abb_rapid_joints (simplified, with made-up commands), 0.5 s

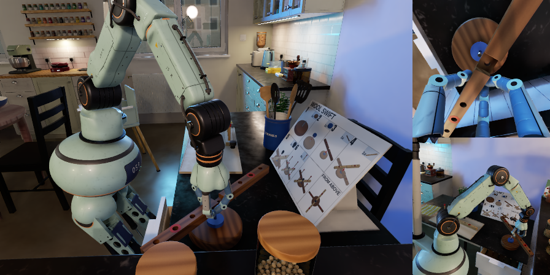R joints 37 36 96 12 44 -6, 405 -307 115, 1 6 -100, 77 -64 -3, 18, tips 0 -26 146, 6 10 142, -6 11 142. Torso joints 275. Base. Camera 462 -783 527, -12 91 -40, 99 12 -3
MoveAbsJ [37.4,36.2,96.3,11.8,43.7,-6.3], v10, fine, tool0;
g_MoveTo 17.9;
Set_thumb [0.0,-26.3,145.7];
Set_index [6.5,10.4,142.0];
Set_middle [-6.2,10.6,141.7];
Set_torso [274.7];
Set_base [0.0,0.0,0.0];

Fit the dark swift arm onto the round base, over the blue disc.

MoveAbsJ [37.2,37.1,97.9,11.5,43.0,-6.2], v50, fine, tool0;
g_MoveTo 2.9;
Set_thumb [0.0,10.6,122.7];
Set_index [2.4,-16.7,130.0];
Set_middle [-3.2,-16.4,130.6];
